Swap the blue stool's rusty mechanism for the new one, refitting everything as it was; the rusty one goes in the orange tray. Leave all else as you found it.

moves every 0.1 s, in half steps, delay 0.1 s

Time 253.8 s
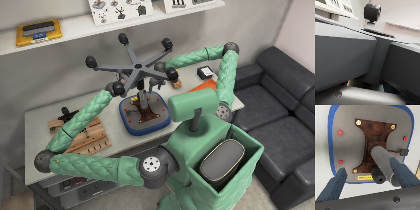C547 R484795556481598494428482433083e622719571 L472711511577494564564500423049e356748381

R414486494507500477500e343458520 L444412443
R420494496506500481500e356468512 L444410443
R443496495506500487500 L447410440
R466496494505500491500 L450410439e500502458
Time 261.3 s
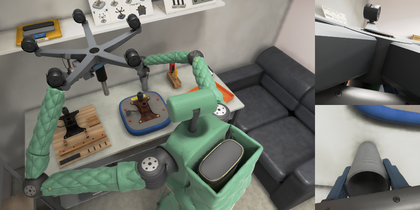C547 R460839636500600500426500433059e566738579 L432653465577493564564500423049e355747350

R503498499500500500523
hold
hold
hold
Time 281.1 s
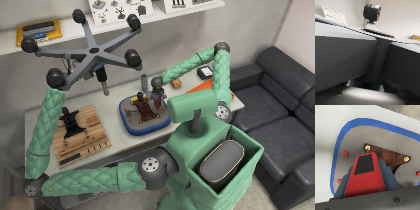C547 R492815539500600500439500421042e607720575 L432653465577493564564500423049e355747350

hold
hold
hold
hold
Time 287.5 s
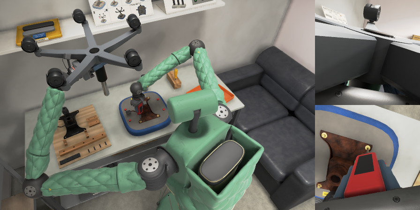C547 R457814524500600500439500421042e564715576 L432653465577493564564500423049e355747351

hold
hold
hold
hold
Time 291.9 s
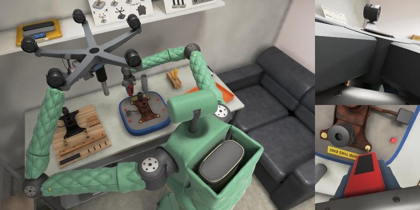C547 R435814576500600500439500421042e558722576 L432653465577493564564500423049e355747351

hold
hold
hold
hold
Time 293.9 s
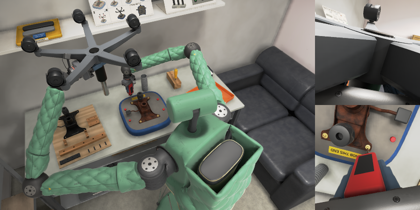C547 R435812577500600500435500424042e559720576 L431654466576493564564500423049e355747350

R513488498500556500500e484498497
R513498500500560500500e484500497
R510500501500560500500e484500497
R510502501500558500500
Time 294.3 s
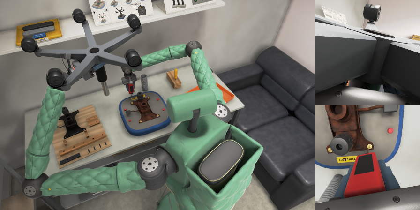C547 R437809576500600500411500454042e560717576 L432653465576493564564500423049e355746350

R510498501500558500500
R511498499500554500500
R511498499500548500500
R511504499500534500500
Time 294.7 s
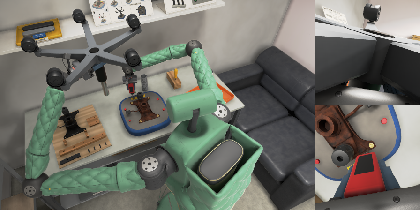C547 R438810577500600500400500495042e561716575 L432653465577493564564500423049e355747350

R511510499501520503500
R515510498
R519502500500502500500
R520496498e492504500
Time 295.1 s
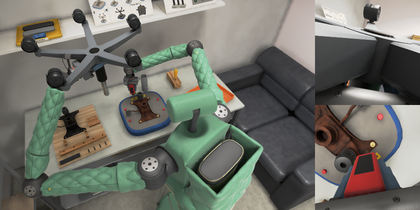C547 R440813576500600500401500512042e562716576 L432653465576493564564500423049e355747350

R518496497
R514496496
hold
hold
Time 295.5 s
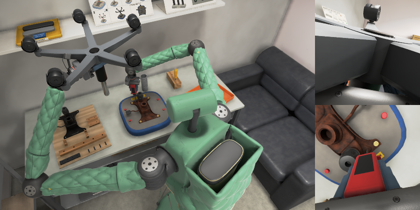C547 R443813576500600500401500513042e565715576 L432653465577493564564500423049e355747350

hold
hold
hold
R496480501
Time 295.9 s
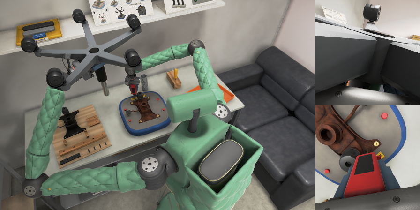C547 R443813576500600500401500512042e564715576 L432653465577493564564500423049e355747350

R490462505500498500500
R509446524500492500500
R540442546500488500500
R572460572499486502500e553502506
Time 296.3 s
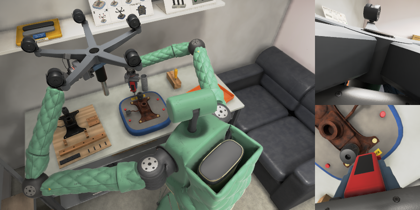C547 R444805580501600500400501509042e565714575 L431653465577493564564500423049e355747350

R591484591499486502500e563514507
R598496602500486500500e561522506
R595498600500486500500e555524504
R591496597500486500500e549522503
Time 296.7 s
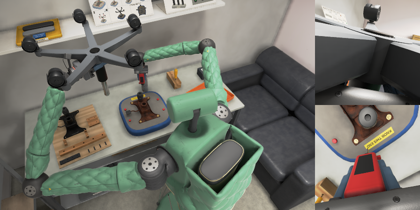C547 R462802599500600499400500498042e582714576 L432653465577493564564500423049e355747350

R593496598503486499500e544520501
R593496598503486499500e537524501
R595496600500486500500e534522500
R597498599500486500500
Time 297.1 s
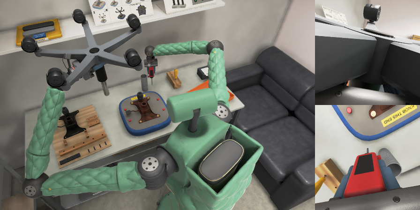C547 R481802621500600500401500487042e597718576 L432653465576493564564500423049e355747350

R595500599502484501500
R595504599502484501500
R593508598500486500500e503524503
R595510599501486498500e494522505
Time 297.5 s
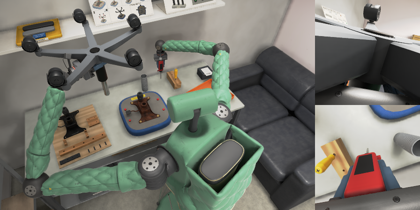C547 R501804642500600499403499476042e607722575 L432653466577493564564500423049e355747350

R590512595503486499500e485524508
R582516586502486501500e479522508
R574516577502488501500
R558510558502492501500
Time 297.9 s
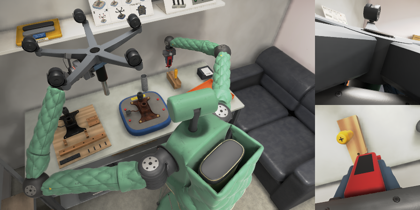C547 R520808663500600499406499466042e611726575 L432653466577493564564500423049e355747350

R539506537503494499500
R518500516
hold
R499494496500500500500
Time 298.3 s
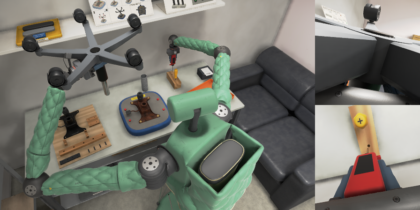C547 R527810670500600500407500463042e610729575 L432653466577493564564500423049e355747350

hold
hold
R498504493
R497516491
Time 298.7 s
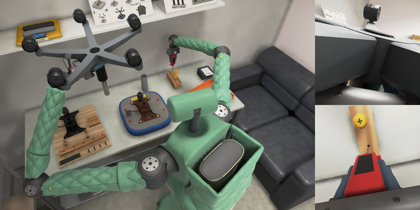C547 R527810670500600500407500463042e610729575 L432653466577493564564500423049e355747350

R498520493
R499516496
R499514496
R499516496500500500500
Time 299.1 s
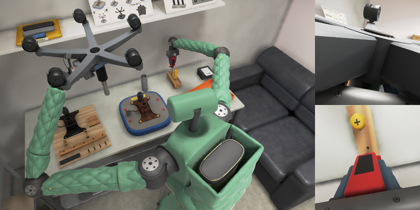C547 R526815670500600500407500463042e610731576 L432653466577493564564500423049e355747350

R501526496
R501536496
R501544496
R501542496e459522510
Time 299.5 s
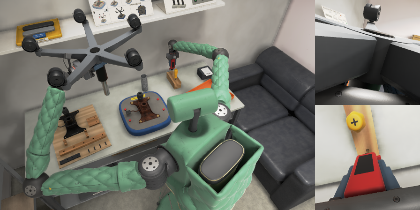C547 R526823669500600500407500463042e609733576 L432653466577493564564500423049e355747350

R501536496
R501524496
R501510496
hold
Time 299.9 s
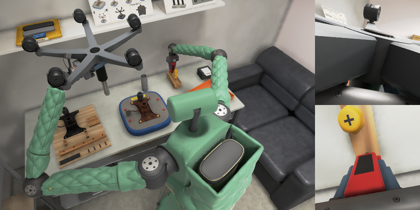C547 R526831670500600500407500463042e607736577 L432653466577493564564500423049e355747350

hold
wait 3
R499494496
R498492493
R498492493
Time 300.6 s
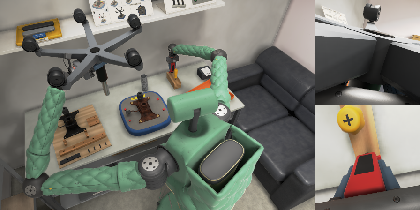C547 R526831670500600500407500463042e606736577 L432653466577493564564500423049e355747350

hold
hold
R497494495499500502526
hold
hold
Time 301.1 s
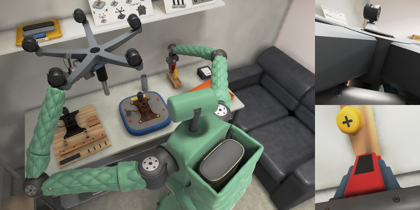C547 R526831669501600500407501463042e606736577 L432653466577493564564500423049e355747350

hold
hold
hold
hold
hold
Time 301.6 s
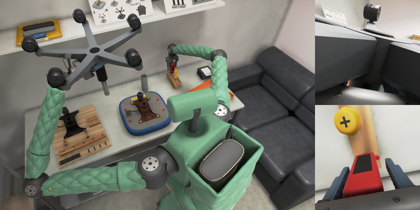C547 R525831669500600500407500463068e606736577 L432653466576493564564500423049e355747350

R503490497
R503472497
R501446496
R501412498
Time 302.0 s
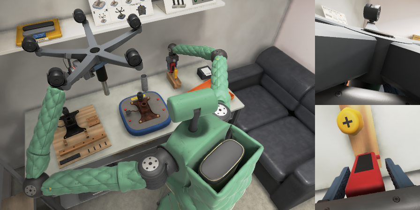C547 R526829669500600500407500463068e607736577 L432653466577493564564500423049e355747350

R497392491500502500500
R479402458500514500500e497464497
R462432426500528500500e499468497
R447468400500538500500e496478499
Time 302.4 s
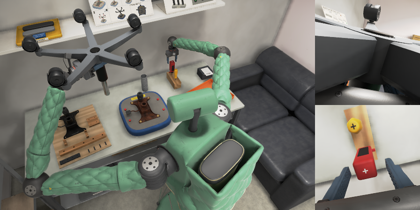C547 R524810666500600500406500467068e611728575 L432653466576493564564500423049e355747350

R437494384498544499500e489486501
R433506377498548499500
R435504377500548500500
R435506373500548500500
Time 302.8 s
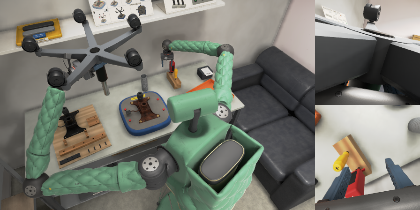C547 R511807643500600500400500497068e615724573 L432653466576493564564500423049e355747350

R434504375500548500500e467488506
R434506375497548501500e458484508
R434504375497548501500e446486511
R434506375498546499500e442490511
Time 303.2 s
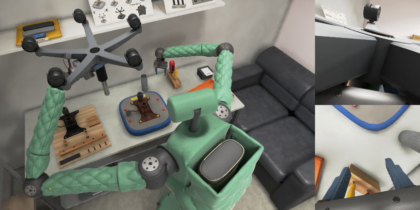C547 R497809617500600500405500532068e613721574 L432653466577493564564500423049e355747350

R434506375500548500500e431490512
R435506377500548500500e427486511
R437504380499546502500e424488510
R435504377499548502500e415490509
